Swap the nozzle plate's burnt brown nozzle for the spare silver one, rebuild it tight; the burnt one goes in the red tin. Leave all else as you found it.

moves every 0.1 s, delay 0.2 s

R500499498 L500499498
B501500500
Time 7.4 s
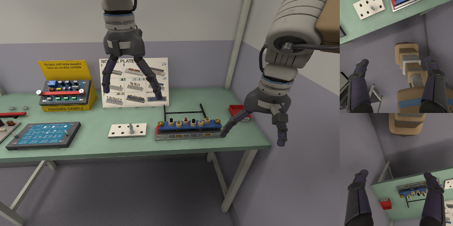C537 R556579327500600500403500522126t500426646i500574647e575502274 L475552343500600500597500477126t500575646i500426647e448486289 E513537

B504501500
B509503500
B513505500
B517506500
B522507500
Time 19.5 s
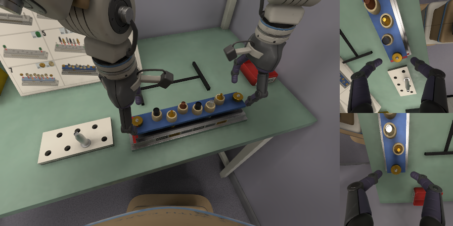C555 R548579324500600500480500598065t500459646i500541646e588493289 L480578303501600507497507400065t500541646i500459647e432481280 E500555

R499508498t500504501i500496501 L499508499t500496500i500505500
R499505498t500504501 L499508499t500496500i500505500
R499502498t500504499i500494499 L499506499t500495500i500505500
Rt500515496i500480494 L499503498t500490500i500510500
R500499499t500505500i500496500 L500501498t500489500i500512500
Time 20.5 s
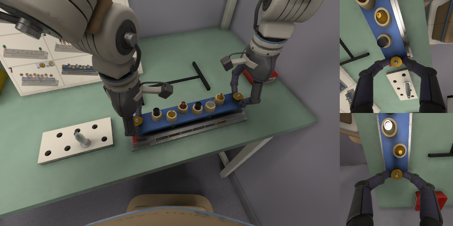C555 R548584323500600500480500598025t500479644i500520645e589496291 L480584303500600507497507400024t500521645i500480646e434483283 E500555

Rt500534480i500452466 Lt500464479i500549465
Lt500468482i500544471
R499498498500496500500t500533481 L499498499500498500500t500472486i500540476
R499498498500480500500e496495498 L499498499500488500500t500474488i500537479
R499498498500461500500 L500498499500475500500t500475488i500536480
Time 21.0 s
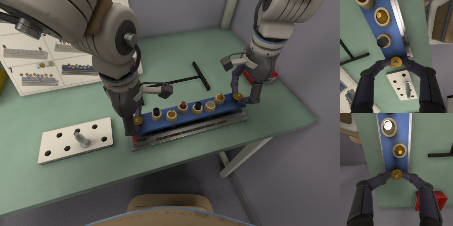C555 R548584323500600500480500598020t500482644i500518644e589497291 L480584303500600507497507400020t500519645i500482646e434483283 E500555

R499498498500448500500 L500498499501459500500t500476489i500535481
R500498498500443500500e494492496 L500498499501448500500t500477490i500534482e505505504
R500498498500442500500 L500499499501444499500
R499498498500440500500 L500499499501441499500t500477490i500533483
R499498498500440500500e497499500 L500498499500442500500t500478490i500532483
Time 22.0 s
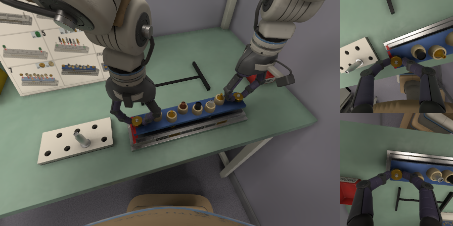C555 R548584323500600500411500455020t500482644i500518644e586491288 L480584303493600499599507508021t500519645i500482646e436490289 E500555

R500498498500439500500e499503502 L499499499501441500500
R500498498500440499500 L499499499500441500500
R500498498500441499500e499502502 L499499499500442500500
R501498498500441499500 L499499499500442500500
R501498498500441500500e500502501 L499499499500443500500e491504502
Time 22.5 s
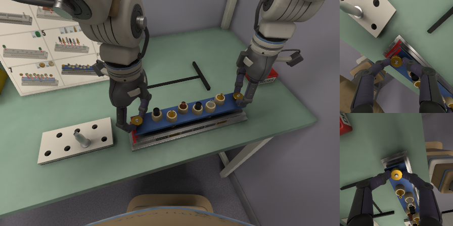C555 R548584323500600500502500400020t500482644i500518644e586491288 L480584303497600494538506592021t500519645i500482646e431496293 E500555

R501498498500441500500 L499499499500443500500e491500500
R501498498500441500500e500502502 L499499499500443500500
R501498498500441500500 L499499499500442500500
R500498499500440500500e500503502 L499499499500441500500e494502500
R500498499500440500500 L499499498500443500500e496497498
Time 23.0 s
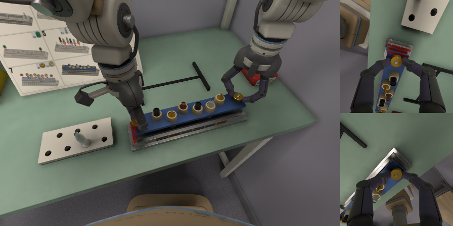C555 R548584323500600500590500457020t500481644i500518644e586491288 L480584303504600495436506577021t500519645i500482646e426499295 E500555

R500498499500445500500e499501501 L499499498500454500500
R500498499500452500500t500526487i500461478 L499499499500466499500t500484494i500524490
R500498499500470500500t500510497i500485495 L499499499500481499500t500494498i500509497
R500497499501491500500t500499500i500501500 Lt500501500i500499500
R500494499500517500500t500498500i500501500 L499495499500509500500t500503500i500497500
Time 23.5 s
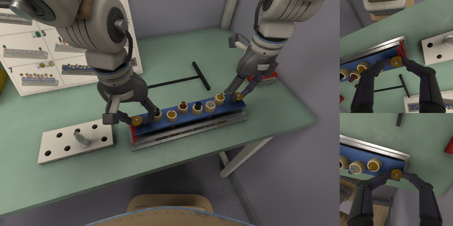C555 R548584323500600500583500556020t500481644i500518644e586491288 L480584303507600501400507496021t500519645i500482646e423500295 E500555

R500491499500539500500 L500492499500523501500t500504500
R499493499500551500500t500501499 L500493499500538500500
R500497498500557500500 L500496499500550500500t500501500e504492496
R500499498500559500500t500498501i500502501 L500498499500555500500i500498500e508491495
R500499499500560500500t500497502i500503501 L500499499500556500500t500501500
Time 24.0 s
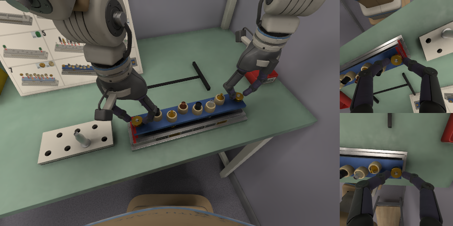C555 R548581323500600500598500521024t500479644i500520645e587492288 L480582303507600499403507522028t500523645i500478646e423498294 E500555

R499499499500559500500t500496502i500504501 L500499499500555500500i500498500
R499498499500560500500 L500499499500555500500t500501501
R500499498500559500500e498502502 L500499499500555500500t500501501e515490494
R500499498500559499500 L500499499500555500500i500499500
R499498498500559500500t500499500e496498500 L500498498500556500500
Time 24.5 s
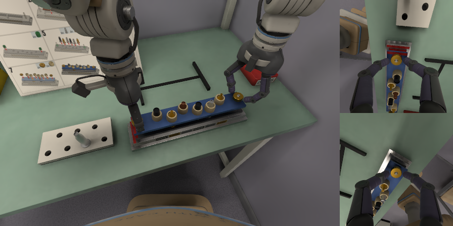C555 R548581323500600500561500421031t500476646i500523646e590497291 L480582303502600493470507595031t500524646i500477646e428494292 E500555

R499499499500559500500 L500498499501555500500
R500499499500560500500e498501501 L500499499501555500500
R499499499500560500500e498500501 L500499499500556500500
R499498499500558500500 L500499498500555500500
R499498499500558500500e498500501 L499499498500554500500
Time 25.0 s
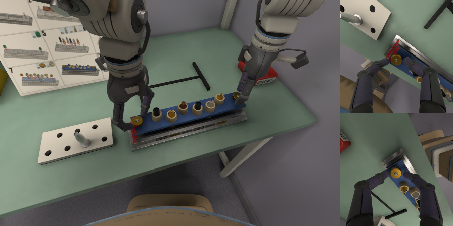C555 R548582323500600500455500411032t500475646i500524646e589496291 L480582303495600495567507574033t500525646i500476646e435488288 E500555

R500499499500559500500 L499499498500554500500
R500499498500560500500e498499499 L499498498500555500500
R500499499500560500500 L499499498500556500500e504491489
R499498499500560500500e498499500 L499499499500556500500
R499498499501560500500 L499498499500556500500
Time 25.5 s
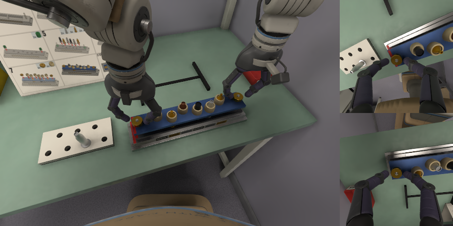C555 R548582323500600500400500500032t500475646i500524646e589496291 L480582303493600502598508481033t500525646i500476646e439483282 E500555

R499499498501558500500e500504503 L499499498500553500500
R499503498500554500500 L499503499500543499500
R500507499500547500500t500504500i500496500e500508505 L499506499499531500500t500494500i500504501
R500505500500530500500e500504502 L499505499500518500500
R500501499500513500500t500504500e499500500 L499501499500508500500i500505500
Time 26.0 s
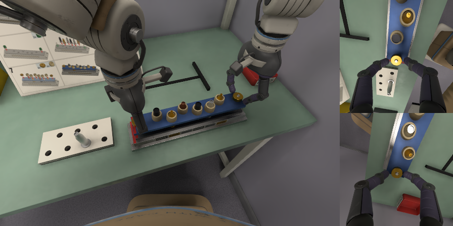C555 R548582323500600500454500589032t500475646i500524646e590498292 L480583303497600507539508408033t500525646i500476646e439480278 E500555

Rt500500501i500500501 L499499499500502500500t500497499i500505498
Rt500510496i500484494 Lt500490496i500515494
R499498499500500500500t500524489i500465482 Lt500484493i500522490
Rt500527486i500460477 Lt500481492i500525489
R499498498t500523489i500466482 Lt500478490i500530486
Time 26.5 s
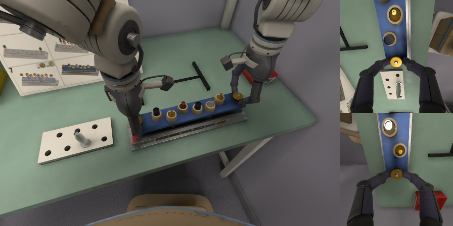C555 R548584323500600500480500598025t500479646i500521646e590498292 L480584303498600507522507403023t500520646i500480646e439480278 E500555

Rt500523489i500466482 Lt500477489i500532484
R499498498500489500500t500522490i500467483 L499498499500488500500
R499498498500470500500 L499498499501466500500
R499498498500454500500t500523489i500465482 L500498499501450500500
R499498498500444500500t500526488i500462479 L500498499501443500500e503507507
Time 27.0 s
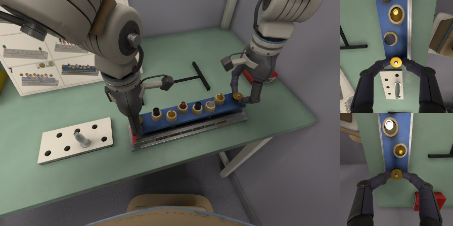C555 R548584323500600500473500596021t500481645i500519645e590498292 L480584303497600506529507405021t500519645i500481646e439480279 E500555

R499498498500441500500t500528485i500459475 L499498499500441499500
R499497498500441500500e494491496 L499498499500441500500
R499498498500440500500t500527486i500459476 L499498500500440500500
R499498498500440500500 L499498499501441500500
R499498497500440499500e492491496 L499498499501440500500e495510509
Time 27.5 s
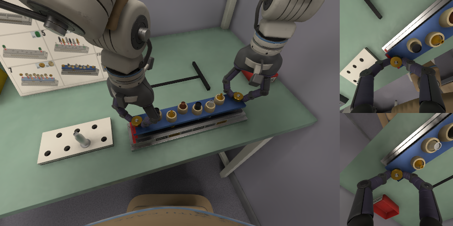C555 R548584323500600500405500531020t500482645i500519645e588495290 L480584303493600501597507476021t500519645i500481646e439484283 E500555

R500498497500440499500t500527487i500460477 L499498499500441500500
R500497497500440500500e497498499 L499498499500440500500
R500498497500441500500e500503502 L499498499500441500500
R500498497500440500500t500527487i500462478 L499498499500440500500
R500498498500440499500e497500501 L499498499500440500500
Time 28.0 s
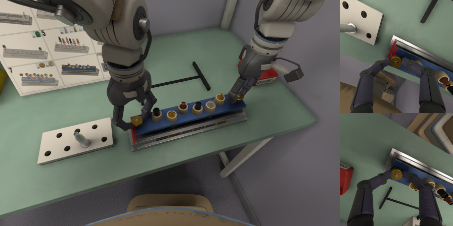C555 R548584323500600500430500428020t500481645i500518645e586491288 L480584303496600495565507576021t500519645i500481646e435489288 E500555

R501498498500441499500t500526488i500464480e499502502 L499498498500442501500
R501498498500441500500 L499498498500442501500
R501498498500440500500t500525488i500465481e499501501 L499498498500440500500e488508505
R501498498500441500500t500524489 L499498498500441500500
R501498498500441500500i500466482e500502502 L499498498500442500500
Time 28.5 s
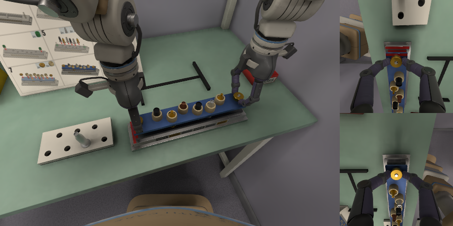C555 R548584323500600500535500406021t500481645i500518645e586491287 L480584303502600494459506591021t500519645i500481646e428495293 E500555

R501498499501440500500 L499498498500440500500
R501498499501440500500e499502502 L500498498500440500500
R500498499500439499500 L500498498500440500500e499503502
R500498499500443499500e498502502 L500498498500442499500e502494497
R500498499500448500500 L500498498501443499500
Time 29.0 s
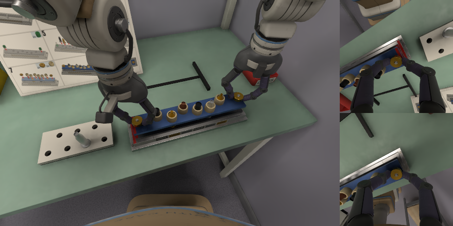C555 R548584323500600500599500490021t500481645i500518645e587491288 L480584303506600500400506504021t500518645i500481646e424499295 E500555

R500498499500460500500t500512495i500482493 L500498499500455500500t500488496i500517494
R500498499500479500500t500499500i500499500 L500498499500477500500t500501500i500501500
R500496499500503500500t500498500i500502500 L499496499500504500500t500502500i500498500e499497498
R500492499500529500500t500497500i500503500 L499492499500533500500t500503500i500497500e496493495
R499491498500546500500 L499492499500550500500e495493495
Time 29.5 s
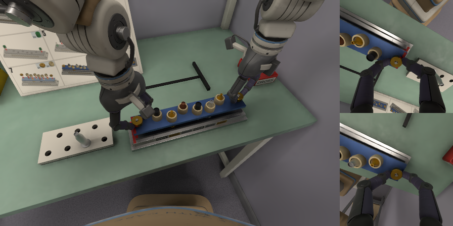C555 R548584323500600500577500564022t500480645i500519646e586490287 L480584303504600505431507428022t500519646i500481646e425499295 E500555

R499495498500555500500 L499495500500557500500e497495497
R500498499500559500500t500499500i500502500 L500498500500559500500t500501500i500499500e500497498
R500499500500559500500t500498500 L501499500500559500500t500502500i500498500
R500499499500560500500t500498501i500502501 L500499499500560500500
R500499498500560500500 L500498499500561500500e509493496
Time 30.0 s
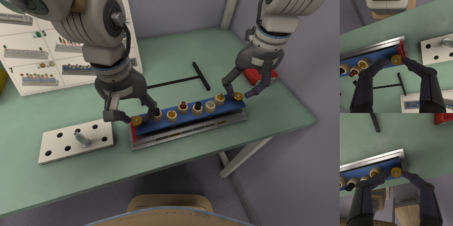C555 R548581323500600500599500488028t500477645i500522646e588493289 L480582303507600500400507506028t500523646i500478646e424495293 E500555

R500499498500559499500 L500498499500560501500
R499499498500560499500e497502502 L500499499500560501500t500501500
R499498499500559500500 L500499499500559500500
R500498499500558500500e498499500 L500498499500558500500e514490492
R500499499500559500500 L500499499500559500500
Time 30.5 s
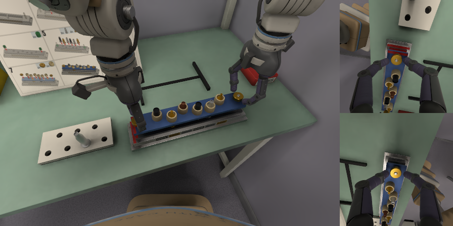C555 R548581323500600500531500405033t500475646i500524647e589496291 L480582303502600494463506593032t500524646i500476646e429491290 E500555

R499499499500559500500e498500501 L500499498500559500500
R499499499500560500500e497498500 L500499498500560500500
R500498498500558500500 L500499498500558500500
R499498498500560500500e498500501 L499499498500560500500
R500499499500560500500 L499498499500560500500
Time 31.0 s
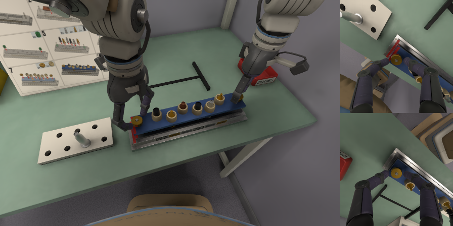C555 R548581323500600500429500429033t500475646i500524647e589496290 L480582303495600495566507575033t500525646i500476646e436486285 E500555

R499499499500559500500e498500500 L499498499500558500500e508490487
R499499499500559500500 L499499498500558500500
R499498499500560500500e499502501 L499499498500560500500
R500498499500560500500e498499500 L499499498500560500500
R500501499500556500500 L499501498500558500500e495498500
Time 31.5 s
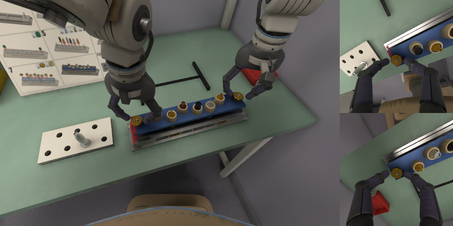C555 R548581323500600500405500532033t500475646i500524647e589496291 L480581303493600502596508474033t500525646i500476646e441480279 E500555

R499505499501552500500 L499505499500556500500
R499506499501539500500t500506500i500494500 L499506500499543500500t500496500i500504500
R499503498500521500500 L499503499500523500500
R500499498500507500500t500503500i500498500 L499499498500507500500
Rt500508497i500487495 Lt500501500i500500501
